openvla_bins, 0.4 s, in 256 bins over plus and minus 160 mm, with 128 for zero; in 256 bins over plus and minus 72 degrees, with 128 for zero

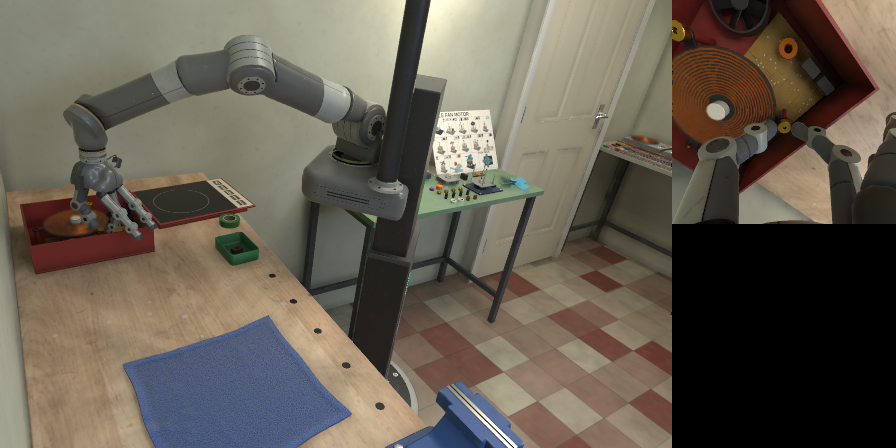R -597 1 1265, -12 88 46, 96 21 -16, 19, tips 0 -22 176, 30 126 155, 0 20 177, -30 126 155. Base. Camera 1615, 12 -88 -46

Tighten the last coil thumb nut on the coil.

129 124 125 129 124 127 21 128 130 126 128 128 128 128 128 128 128 128 128 128 128 128
